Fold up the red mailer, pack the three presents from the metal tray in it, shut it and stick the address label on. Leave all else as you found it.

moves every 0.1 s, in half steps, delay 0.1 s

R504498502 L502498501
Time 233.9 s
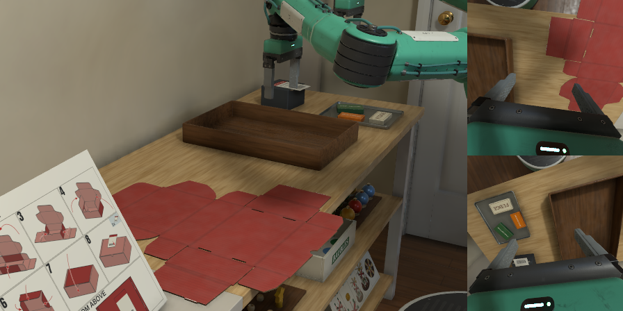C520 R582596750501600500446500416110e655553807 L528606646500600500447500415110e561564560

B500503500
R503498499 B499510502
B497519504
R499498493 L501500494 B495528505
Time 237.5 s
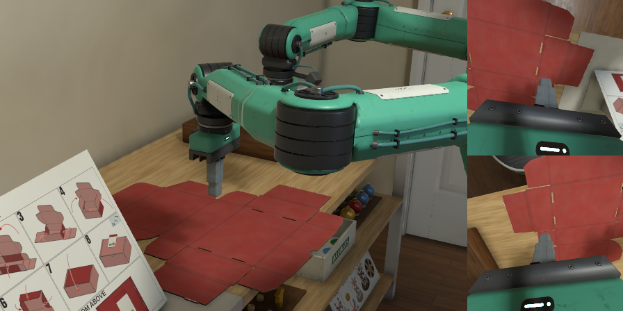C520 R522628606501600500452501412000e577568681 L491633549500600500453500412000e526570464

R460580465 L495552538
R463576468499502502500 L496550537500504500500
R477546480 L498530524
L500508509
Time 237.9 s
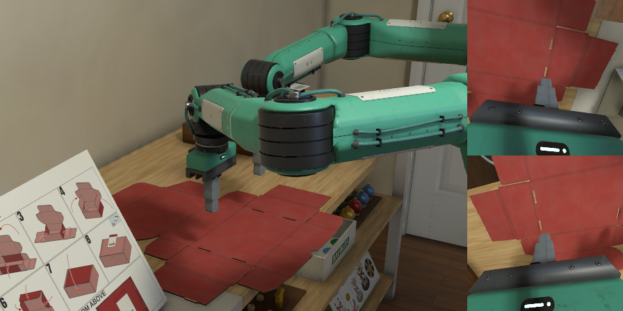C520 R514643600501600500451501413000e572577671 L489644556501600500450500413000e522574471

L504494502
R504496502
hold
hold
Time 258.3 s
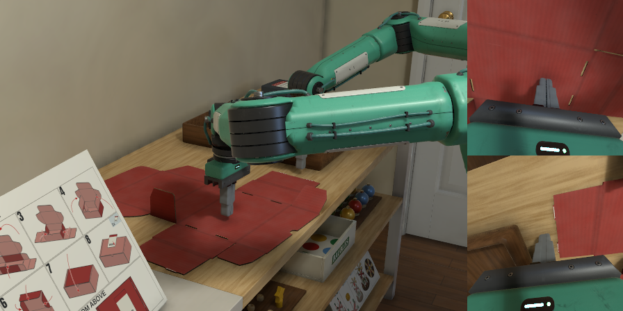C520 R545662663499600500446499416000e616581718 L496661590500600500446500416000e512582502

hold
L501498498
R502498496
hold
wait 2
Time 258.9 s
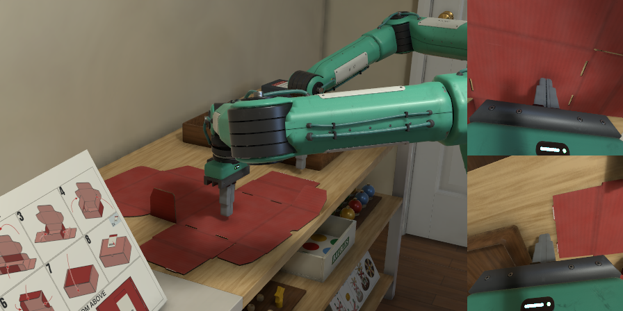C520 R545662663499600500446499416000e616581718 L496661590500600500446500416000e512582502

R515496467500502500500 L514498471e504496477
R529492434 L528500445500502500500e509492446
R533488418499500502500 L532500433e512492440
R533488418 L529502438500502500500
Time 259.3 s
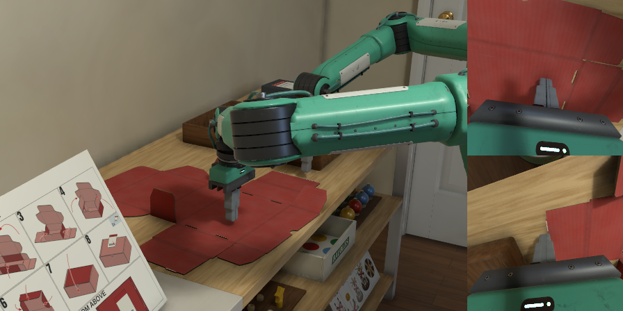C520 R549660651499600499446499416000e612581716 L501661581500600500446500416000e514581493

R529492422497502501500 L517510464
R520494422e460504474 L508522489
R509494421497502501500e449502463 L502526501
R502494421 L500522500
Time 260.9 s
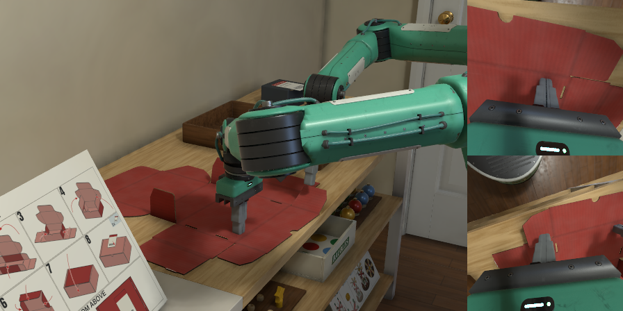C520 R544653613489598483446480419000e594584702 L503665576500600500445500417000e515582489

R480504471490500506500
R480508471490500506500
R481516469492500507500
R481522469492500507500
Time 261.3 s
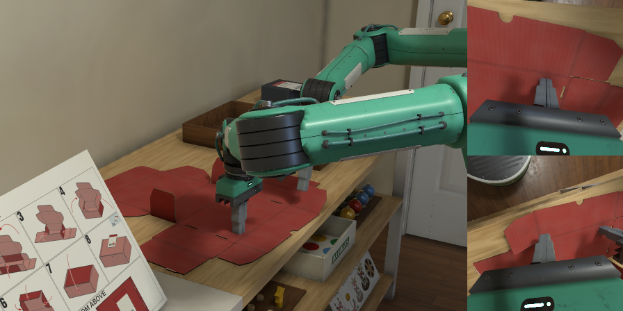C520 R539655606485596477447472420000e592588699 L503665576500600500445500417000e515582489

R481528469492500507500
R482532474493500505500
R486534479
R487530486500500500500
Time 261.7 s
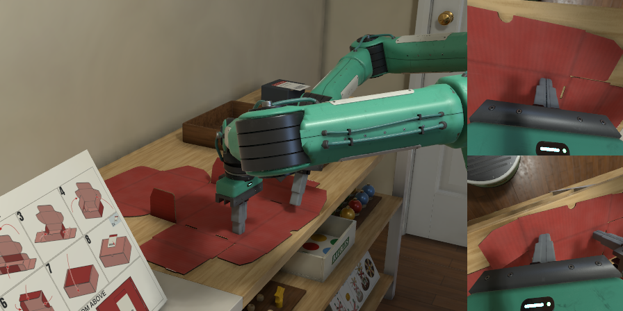C520 R535662600482594472448466422000e590595695 L503665576500600500445500417000e515582489

R480516503507500495500
R472504521515500490500
R460496535524500486500
R456490547527500483500
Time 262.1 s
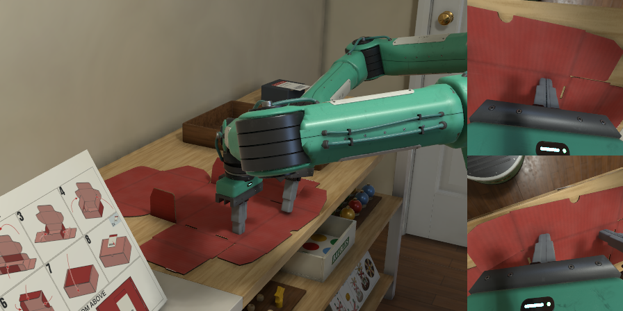C520 R529664604488598482446479419000e585592690 L503665576500600500445500417000e515582489

R482484567521500486500
R515480590511500492500e530468546 L501512498
R533482602506500497500e549472565 L501494498
R536488602504500497500e554480564 L498476504
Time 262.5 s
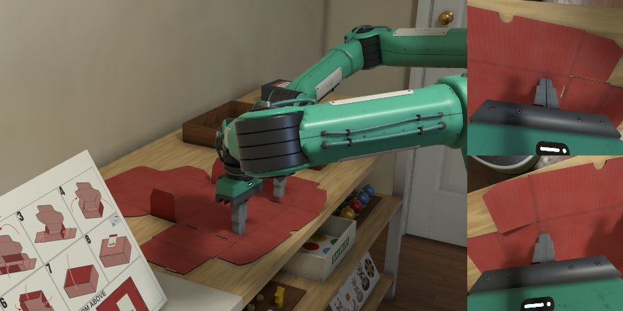C520 R529661622495600493445491417000e589585696 L503665576500600500445500417000e515582489

R539492601505500496500 L486472526
R540494602506502497500 L475484550
R539496601506500497500 L469494561
R539498601506500497500 L468496558
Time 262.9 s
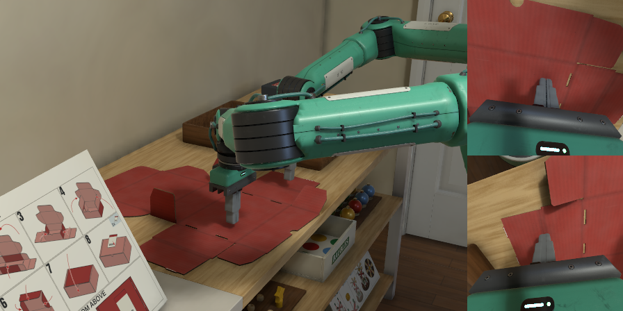C520 R537660644498600497445496417000e603582710 L498661585500600500445500417000e513581497

R539508596505500496500 L481496535
R539516587505500496500
R524512552
R508502515
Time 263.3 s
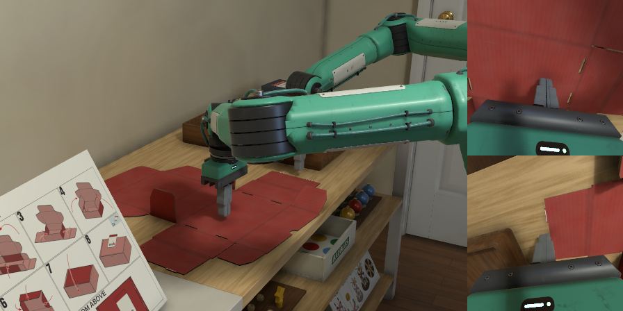C520 R544662662500600499445499417000e614581718 L495661590500600500445500417000e512582502

hold
hold
hold
R503498499
R514498478 L510500485
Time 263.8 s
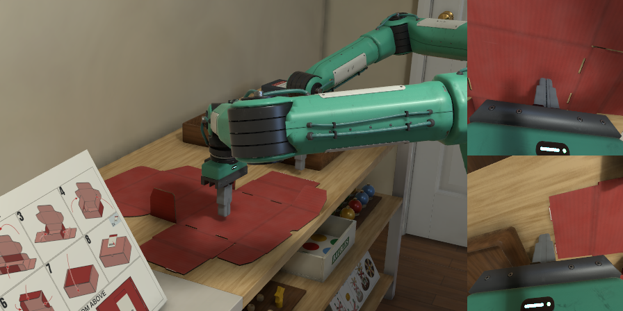C520 R544662662500600500444500417000e614581718 L495661590500600500445500417000e512582502

R533498439 L526500462
R547496409e471500482 L535500444501500498500e509494450
R548496399 L537500436
R534498400502500501500 L529506452
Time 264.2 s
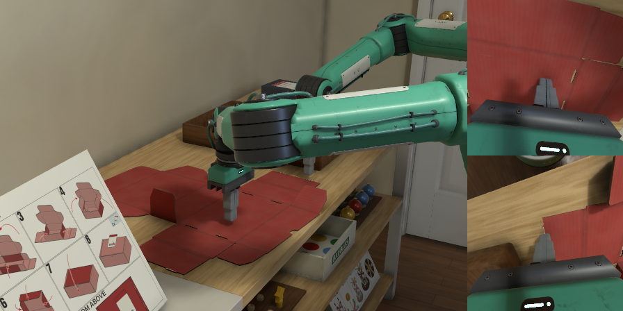C520 R551662648500600500445500417000e609581714 L501661581500600500445500417000e515581491

R516502399 L513518480
R499502415 L504524497
R489502444 L502524501
R487498470 L503516499
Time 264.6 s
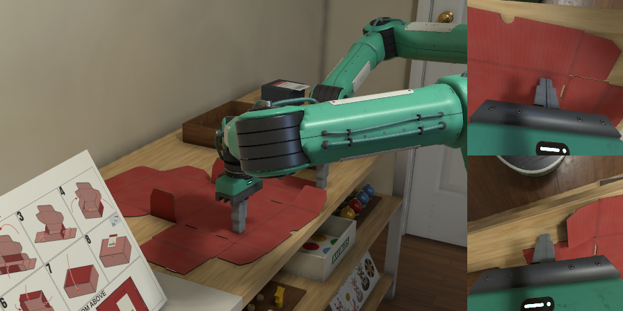C520 R554662628500600501445501417000e598584705 L503665577500600501445501417000e515582489

R489494483497500501500 L503516499
R491488488494500503500
R492478489493500505500
R491474488493500505500
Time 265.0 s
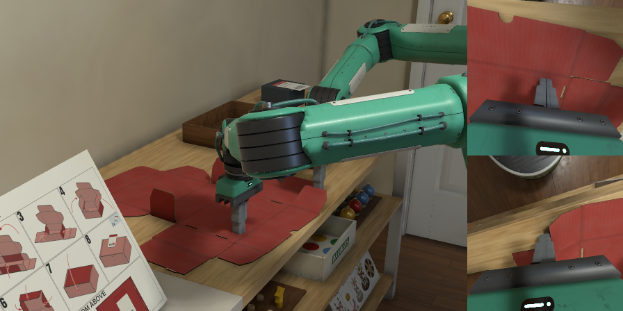C520 R551660624498600498445498417000e596584704 L503665577500600501445501417000e515583489

R489472483490500506500
R485476478489500508500
R482480474489498508500
R481484472490498506500
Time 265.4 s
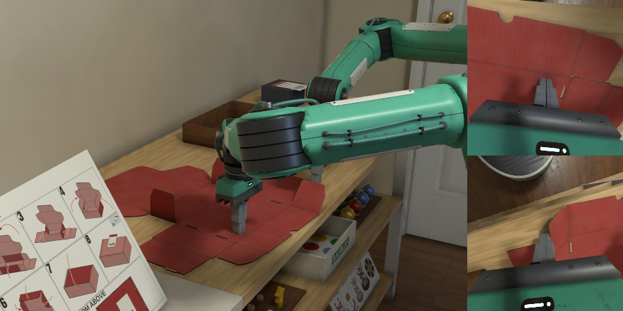C520 R549655620493599491445489417000e597583704 L503665577500600500445500417000e515583489

R481490469490500506500
R481496469490500506500
R481498469489500508500
R481502469492500507500
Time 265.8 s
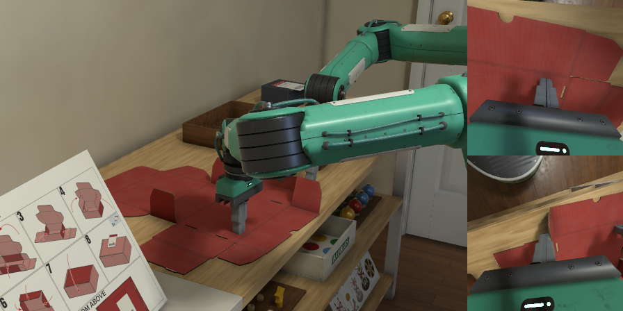C520 R544653613489598483446480418000e595586702 L503665577500600500445500417000e515583489

R479508468492500507500
R479514468490500506500e486512483
R479518468490500506500e488516484
R481524469492500507500e491530484
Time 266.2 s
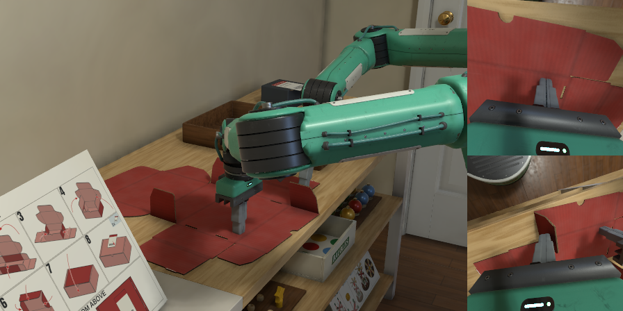C520 R540655606484596477447472420000e592589699 L503665577500600500445500417000e515583489

R481532472493500505500e492536482
R484536475494500503500e490528481
R488534480e491522484
R485524494504500497500
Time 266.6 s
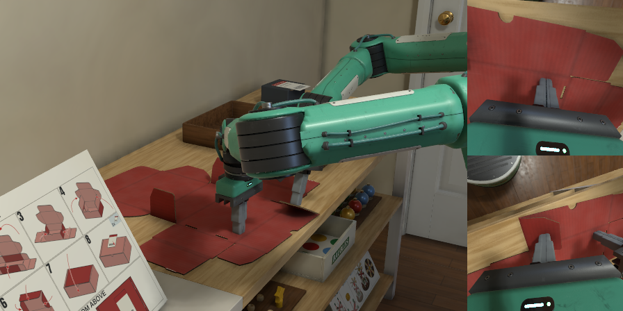C520 R536662600482594472448467421000e590595695 L503665577500600500445500417000e515583489

R477510513511500492500
R461500529520500488500
R450498541527500483500
R467488557524500486500
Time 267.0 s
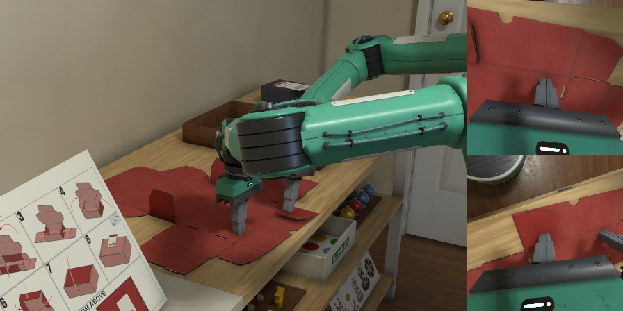C520 R529664604489598483446479418000e583591688 L503665577500600501445500417000e515583489

R500480580514500492500
R526480598507500495500 L503504499
R535486603506500497500 L503484499
R539490601506500497500 L495472513
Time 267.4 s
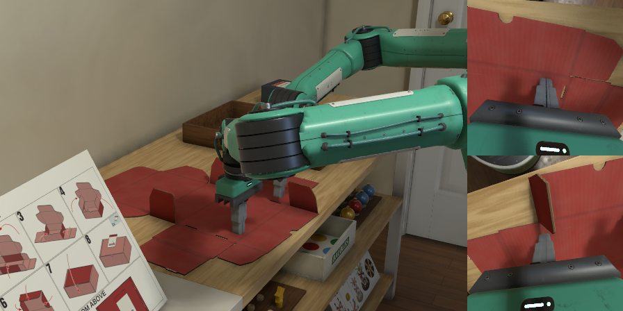C520 R530661622495600493445492417000e591585698 L503665577500600500445500417000e515582489

R539492599505500498500 L479476539e488488543
R539494601506500497500 L471490557
R539498601505500496500 L468496562
R539504599505500496500 L474496547
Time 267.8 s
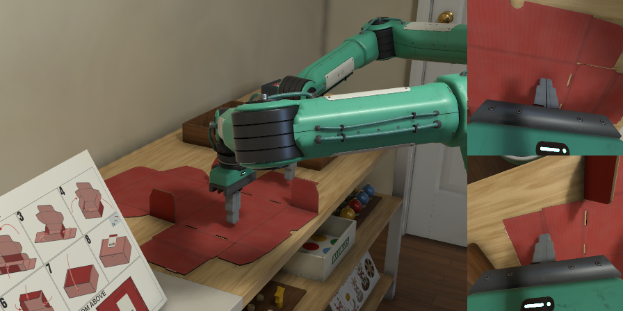C520 R537660644498600497445496416000e605582711 L498661585501600500445501417000e513581499

R540512594506500497500 L489496521
R531512572506500497500
R517506532
L501500498
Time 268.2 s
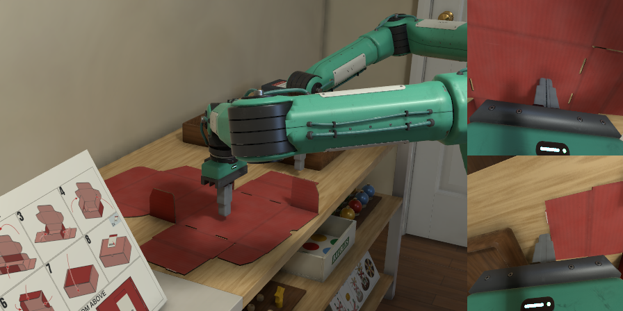C520 R544662662500600501445500417000e615582718 L495661590501600500445501417000e512582502

R501500498
hold
R498508499 L503506499
R493524501497500501500e487512491 L501520498499498502500
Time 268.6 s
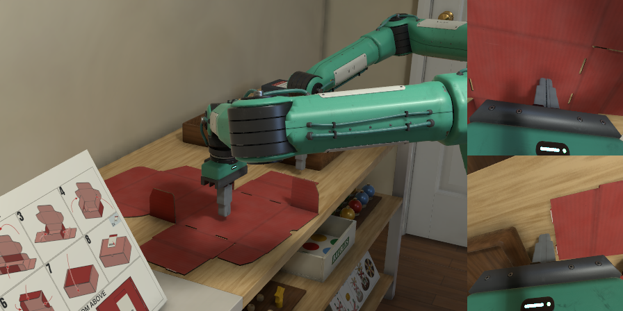C520 R544662662500600501445501417000e614582717 L495661590500600500445501417000e512582502

R492530498e487514491 L499528497
R496520495 L499530497
R497506494 L501520498
R493504487 L501520498
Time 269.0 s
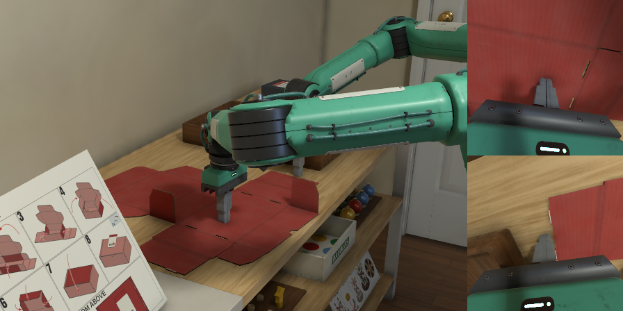C520 R543667662500600500445500416000e613584716 L495665590500600500446500416000e512584503

R492500486
R494492490
R497484494500500500500
R497476496
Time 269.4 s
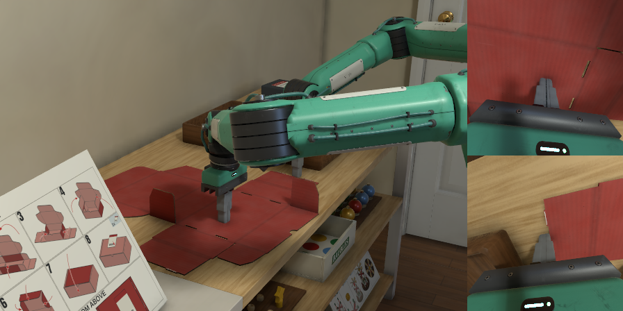C520 R542666660500600500445500416000e611583716 L495665590500600500446500416000e512584503

R495470493496500503500
R492464486493500505500
R487462482486500508500
R484462475479498514500
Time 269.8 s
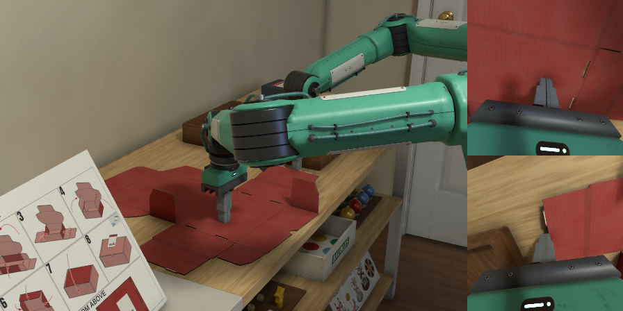C520 R541659659498600497445496417000e613581717 L495665590500600500446500416000e512584503

R481466469477498517500
R478474465477500517500
R475484462476500514500
R473496458476500514500
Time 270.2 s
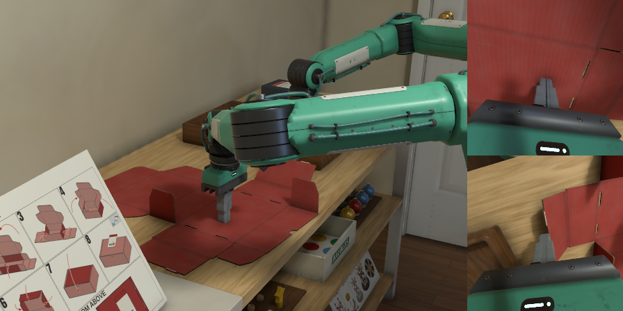C520 R538652653487597481447477419000e617583719 L495665590499600500446499416000e512584503

R472510455483500511500
R475524459
R482546470505500496500e461514476
R491560488516500488500e454506472
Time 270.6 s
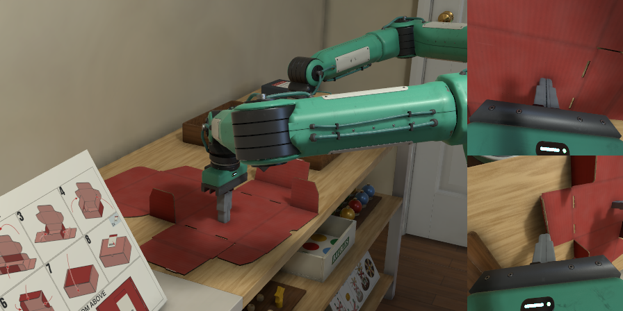C520 R533653646482594472448467421000e613586716 L495665590499600500446500416000e512584503

R500550500525500484500
R504552505530500482500
R503544504528500481500
R500528500525500484500
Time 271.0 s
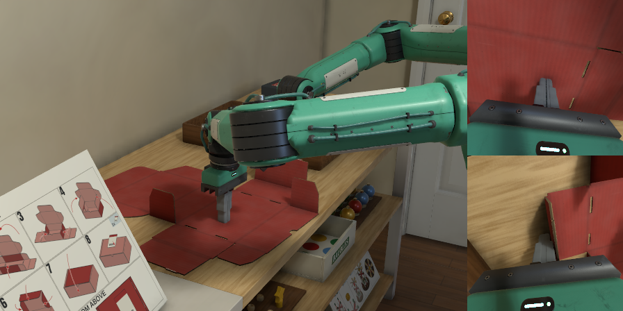C520 R533664646494599490446488417000e602586709 L495665590500600500446500416000e512584503

R497512494516500491500
R494502490
R494498490503500499500
R495490493500500500500
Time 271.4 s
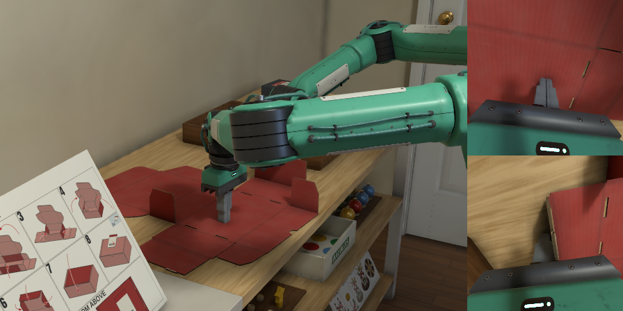C520 R532667645500600500445500416000e597585705 L495665590500600500446500416000e512584503

R495480493
R495472493
R497476494
R497488496
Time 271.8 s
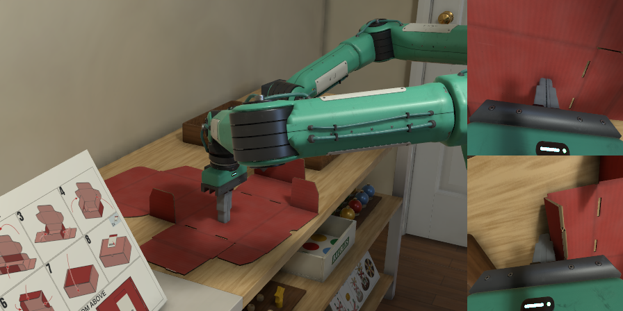C520 R531662644500600500445500416000e597583705 L495665590500600500446500416000e512584503

R499496497
hold
hold
R497484494493500505500
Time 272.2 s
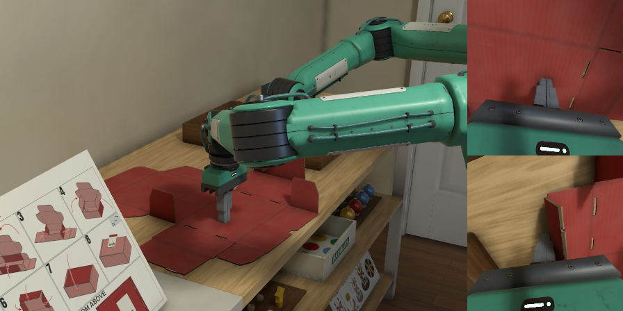C520 R531662644500600500445500416000e597583705 L495665590500600500446500416000e512584503

R492470489485500510500
R492466486483500511500
R489470483483500511500
R486472476483500511500
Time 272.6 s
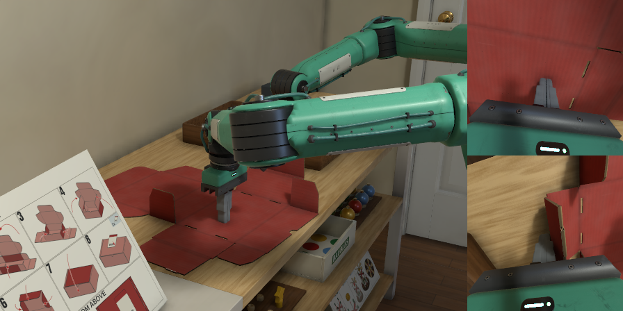C520 R530655641492599488446486417000e601583708 L495665590500600500446500416000e512584503

R483474473483500511500
R481478469483500511500
R479482468483500511500
R478486465486500508500
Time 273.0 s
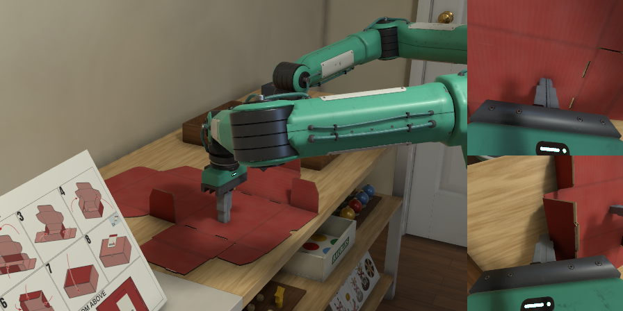C520 R526650635484596476447471420000e603584709 L495665590500600500446500416000e512584503

R476490464489500508500
R477494462492500507500
R477498462493500505500
R475500462
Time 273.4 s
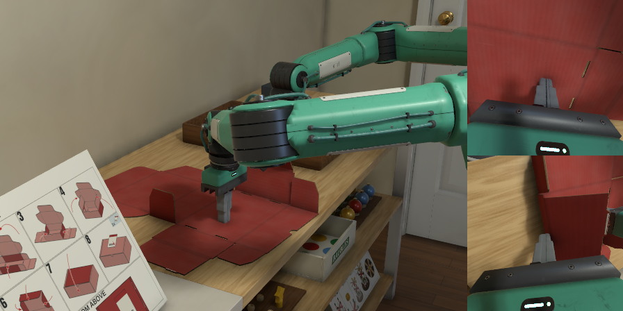C520 R521648627480593469449463422000e599587706 L495665590500600500446500416000e512584503

R479498463500500500500e470494475
R499478468506500497500
R526458469514500492500
R549462452518500487500
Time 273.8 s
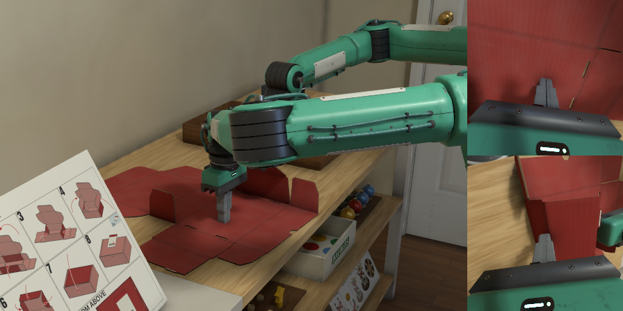C520 R521644620483595474448468421000e593582702 L495665590500600500446500416000e512584503

R561482431523500483500
R564502421526500482500
R560516423525500484500 L501516498
R534542450518500487500 L501494498
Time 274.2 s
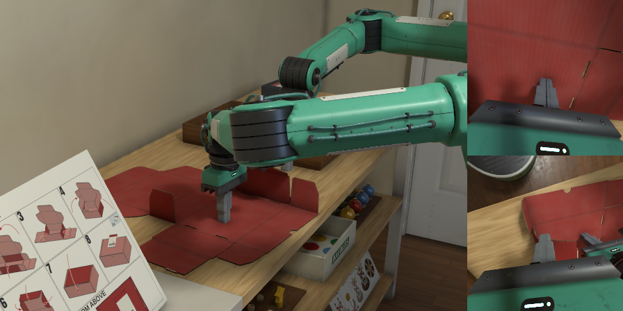C520 R534643603495599492445490417000e582575688 L495665590500600500446500416000e512584503

R500562484510500494500 L500470491
R481566506505500496500 L502464455e506478455
R474558515504500497500 L504476413e515480422
R462546525505500498500 L505490391e524488406
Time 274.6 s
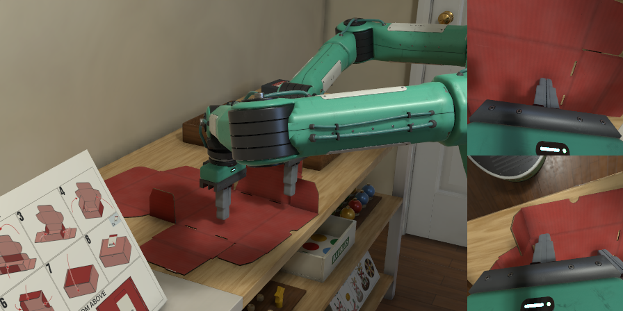C520 R531657603499600498445497417000e578581682 L495660580500600500446500416000e514580492

R456536531505500498500 L504494388e530488403
R470520525 L502494392
R492506511500500500500 L501496394
L502502396
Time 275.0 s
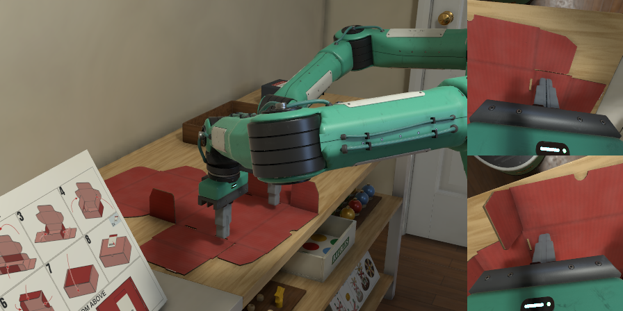C520 R524662607500600500445500416000e578584681 L495659555500600500445500416000e523578470

L505512403
L505510441
hold
L501498503
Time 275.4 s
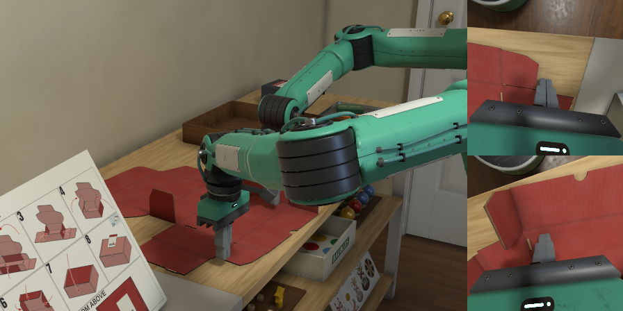C520 R524662607500600500445500416000e578584681 L496661542500600500445500416000e529579460

L501498503
R503500499 L503500499
R503510499 L503514499
R503524499500498500500 L504528502498500499500e491502513
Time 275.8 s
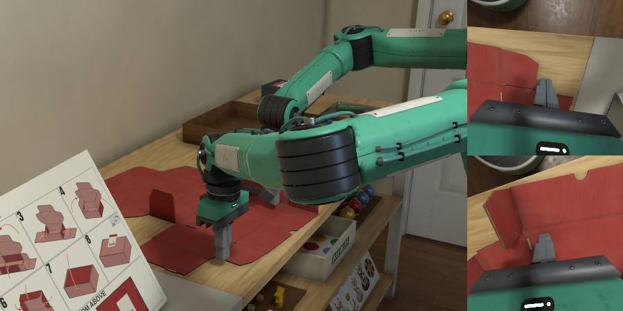C520 R524663607500600500445500416000e577585681 L496662542500600500446500416000e529579460

R502528501 L504522505e491500513
R502524501 L503510506e493506512
R502518501 L507502508
L508500511
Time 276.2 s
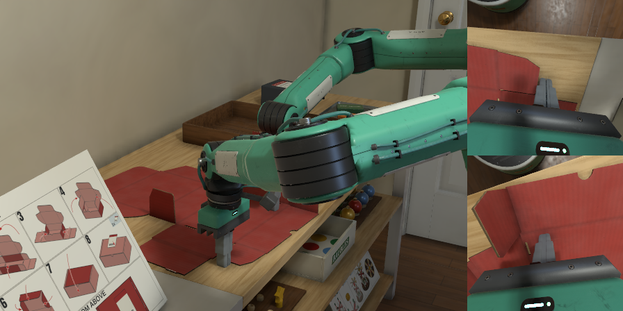C520 R524666607500600500446500416000e577586680 L497666543500600499446500416000e528580462

L506494510
L504486509
L504478509
L506474510
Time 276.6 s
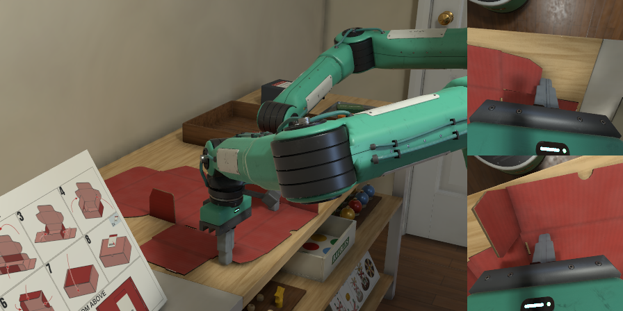C520 R524666607500600500446500416000e577586680 L497663543500600499446499416000e528579462

L507470513505500498500
L509468516509500496500
L514468521510502494500
L515468526511500492500
